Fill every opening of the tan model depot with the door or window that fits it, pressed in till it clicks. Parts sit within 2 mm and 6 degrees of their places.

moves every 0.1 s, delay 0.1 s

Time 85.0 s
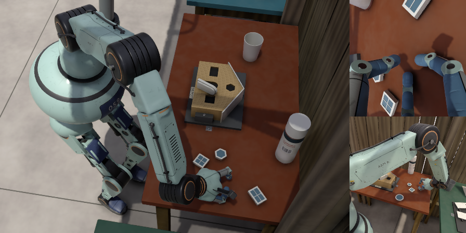C555 R538786387558571541442571459028t500478646i519511647m482511647e477674412

R499478510498499502500t500493500i506504500m493504500
R498469517496498504500m494503500
R497465527494496506500
R496464535492495508500
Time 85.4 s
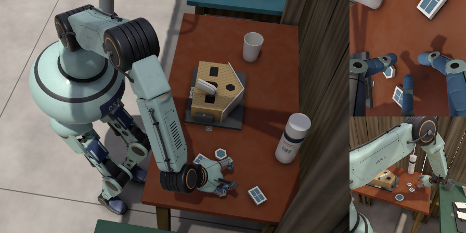C555 R538775393554575539441567455041t500472646i524514647m475515647e475660421

R495467541491495510500
R495472545491494510500
R495476548490493510500
R495480549490494511500
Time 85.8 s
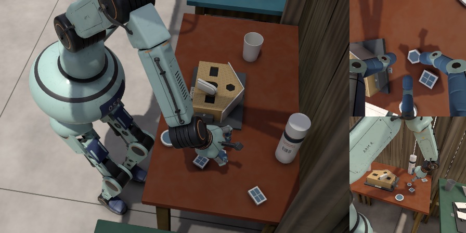C555 R535762411540586531437551441042t500471646i525515647m475515647e472643441

R494485550490494511500
R494488551490494511500
R495491551490494511500
R495495552490494510500
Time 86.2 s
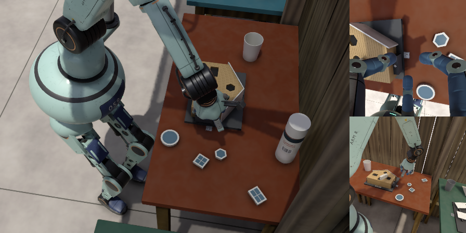C555 R532756434523595519436530429042t500471646i525515647m475515647e467633459

R494499553491494510500
R494502552491495510500
R495506545492496509500
R496509537494496507500
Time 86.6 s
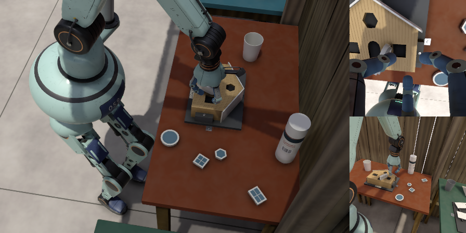C555 R529756456507600506440509421042t500471646i525515647m475515647e466631468

R498509526496497505500
R498508514498499503500
R499505506
R500501502500500500500
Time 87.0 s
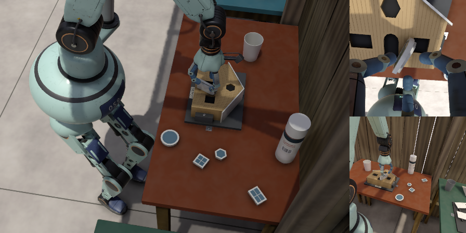C555 R528760466500600501442501419042t500471646i525515647m475515647e469632471

R500500500
hold
hold
hold
R500504500
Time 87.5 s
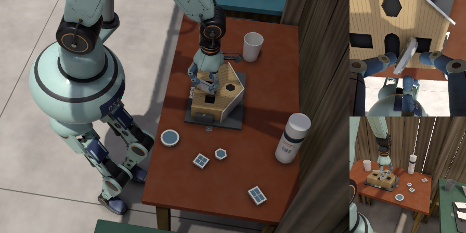C555 R528760466501600501442501418042t500471646i525515647m475515647e469632471

R500508500500499501500
R500510500
R500510500
R500509500
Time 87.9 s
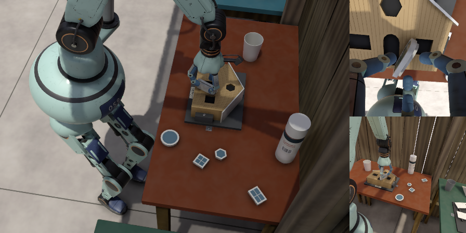C555 R528763466500600501443500418042t500471646i525515647m475515647e472633470

R500508500t500505500i495497500m506497500
R500505500t500511500i489494500m511494500
R500502500t500511501i489494500m511494500
R500501500t500511500i489494499m511493499
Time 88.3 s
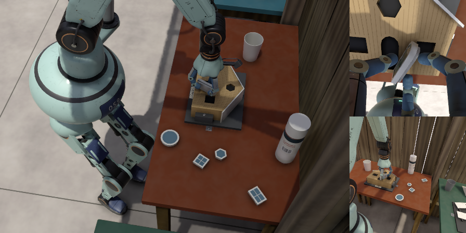C555 R528766466500600501443500418028t500478646i519511647m481511647e474634470

Rt500502499i496497498m504497498
Rt500507496i490494494m510493494
Rt500513492i484490489m517490489
Rt500515492i483489489m518489489
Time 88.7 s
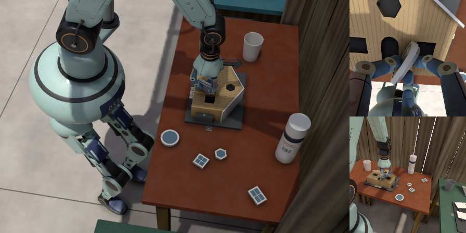C555 R528766466500600501443500418017t500482646i512508645m487508646e474634470

Rt500516492i485489490
R500499500m513489491
R500496498
R501493495
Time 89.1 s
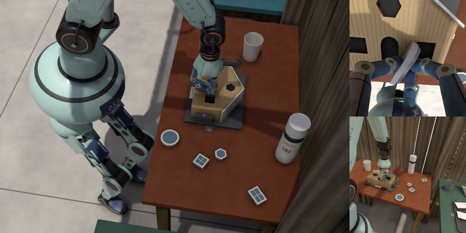C555 R528766466500600501443500418010t500483646i507508643m493508643e474634470

R502489487501500499500
R504486478502501497500
R505487468504502496500
R506490459507503494500
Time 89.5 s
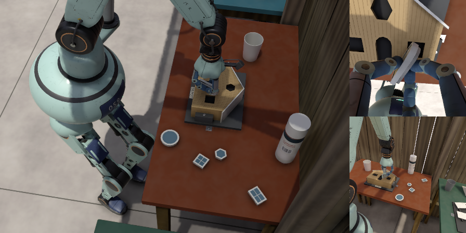C555 R529761459503600503442504419010t500483646i507508643m493508643e470633467

R507494455509505491500
R507498452510506490500
R507501452511506489500
R508504453511505488500
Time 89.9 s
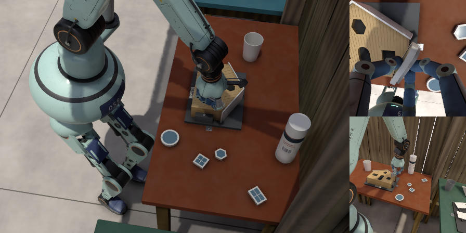C555 R533759439517597516438523425010t500483646i507508643m493508643e470635457

R508507453511505488500
R507510453511506489500
R507513453511506489500
R507516455511506488500
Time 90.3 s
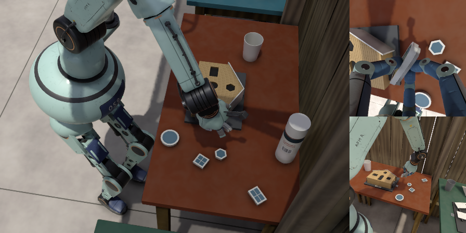C555 R536762418535589530438546437010t500483646i507508643m493508643e474644441

R507520457511506488500
R506524460511506489500
R505529463510506489500
R505531468509506490500
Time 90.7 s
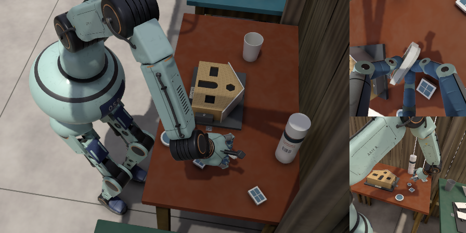C555 R540771400552575541442566452010t500483646i507508643m493508643e476661422

R504530476507504492500
R502526485505503494500
R501520492503502497500i489489492m511488492
R501514496501501499500
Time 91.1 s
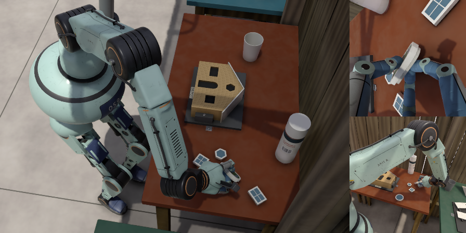C555 R541783390562565545448576462010t500483646i507508643m493508643e477676411

R501508499
R500505500
hold
hold
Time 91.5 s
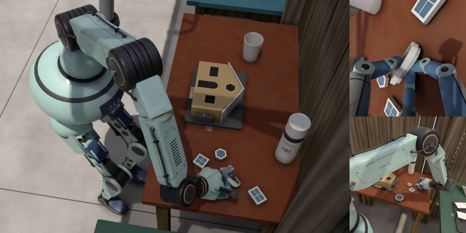C555 R542786390562564545448577463010t500483646i507508643m493508644e478678410

R500500500
hold
Rt500512495i492491494m508491494
Rt500504498i497497498m503497498
Rt500499500i501501500m499501500
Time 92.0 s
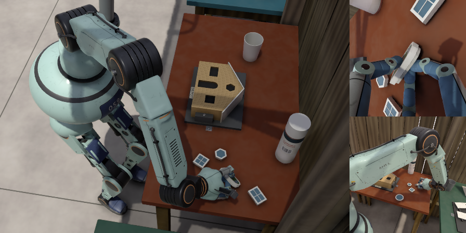C555 R542786390562564545448577463010t500482646i507508643m493508644e478678410

Rt500497500i503502500m497502500
hold
hold
Rt500497500i505502501m494503501
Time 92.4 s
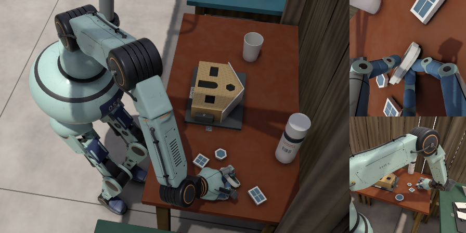C555 R542786390562564545448577463016t500479646i510510643m491510644e478678410

R499499499t500498500i508502502m492502502
R497498498t500498500i508502502m491502502
R496498497i507501502m493501502
R495499496
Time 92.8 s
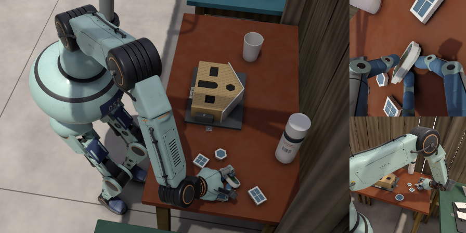C555 R541786389562564544448577463028t500477646i518512645m482512646e477677410

R494500496i503500501m497500501
R494500496
R494499495
R493498495t500493500i506503500m494503500
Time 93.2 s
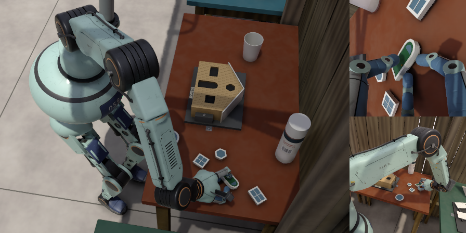C555 R538786387562564545448577462031t500477646i520512646m480512647e475677409

R493497496500501501500t500489500i509505500m491505500
R494494497499502503500
R495492499497504507500
R496490502496506511500
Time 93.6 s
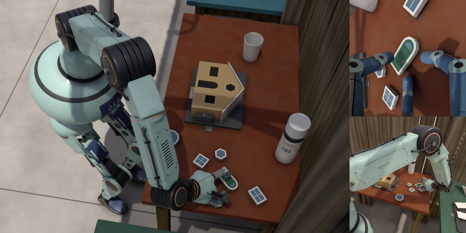C555 R535783385560568541443573463051t500466646i528516646m471516647e474673411

R499489505495508513500
R501490507494509515500
R503491508494509516500
R505493508494509516500
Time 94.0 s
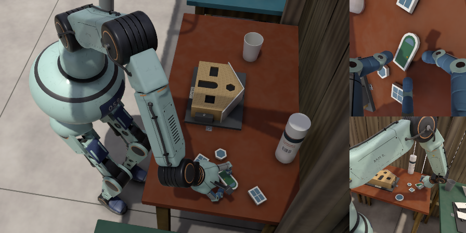C555 R535779388548583528424556467052t500466646i529517646m471517647e476662420

R507495509494509516500
R508496508494509516500
R507498507494509516500
R507498506494509516500
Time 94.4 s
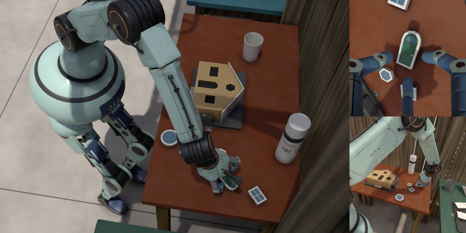C555 R537778391530594515409533474052t500466646i529517646m471517647e480656429

R507499506494509516500
R507499504494510515500
R505500503495509514500
R504500502495507512500
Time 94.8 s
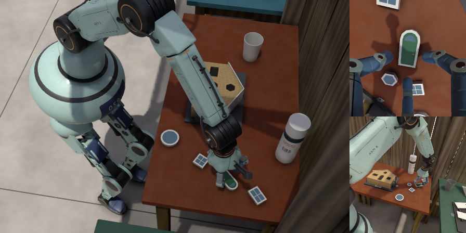C555 R540778393509599504402510485052t500466646i529517646m471517647e486657435

R503500501496505508500
R502500501498503505500
R500500501499502503500
hold
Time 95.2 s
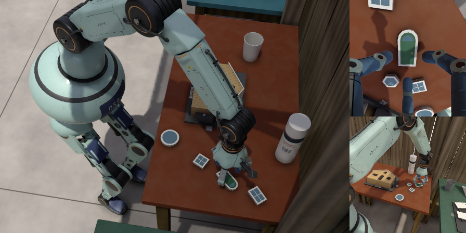C555 R540778393500600500400500490052t500466646i529517646m471517647e488659436

R500500500
hold
R500501500
R500508500500501500500
R501515501500502500500
R501516501
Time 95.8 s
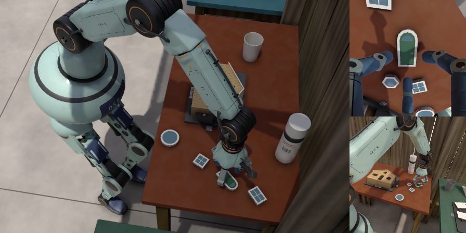C555 R540780394500600500400500492052t500466646i529517646m471517647e490661435

R500514501500501500500
R500511500
R500508500t500505500i495497500m505497500
R500505500t500511500i490494500m510494500
